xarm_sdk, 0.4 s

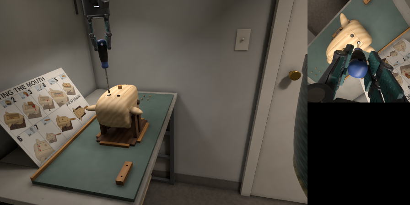R 748 -246 1231, -1 0 -100, 76 66 0, 31. Base. Camera 293 341 1329, 37 -83 -42, -92 -39 -4
arm.set_servo_cartesian([747.6, -245.8, 1231.3, -179.8, -0.4, 131.0])
arm.set_gripper_position(234)
base.move(0.0, 0.0, 0.0)

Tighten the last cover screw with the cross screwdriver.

arm.set_servo_cartesian([746.9, -248.8, 1231.9, -179.9, -0.8, 178.3])
arm.set_gripper_position(0)
base.move(-0.1, 0.0, 0.0)
